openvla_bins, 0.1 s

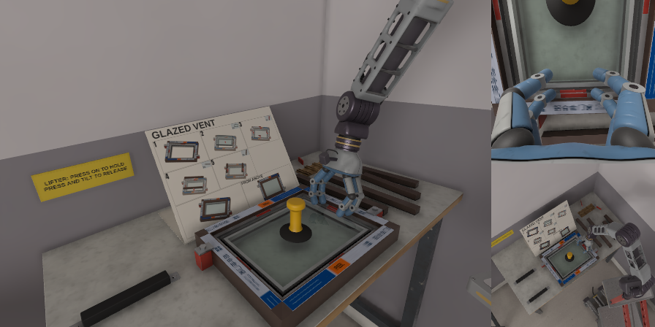R 224 108 703, -19 96 19, -59 -27 76, 60, tips 19 -38 147, 18 38 146, -18 38 147, -18 -38 147. Base. Camera 429, -6 -93 -37

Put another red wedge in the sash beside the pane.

128 122 129 127 129 130 122 128 128 128 128 128 128 128 128 128 128 128 128 128 128 128
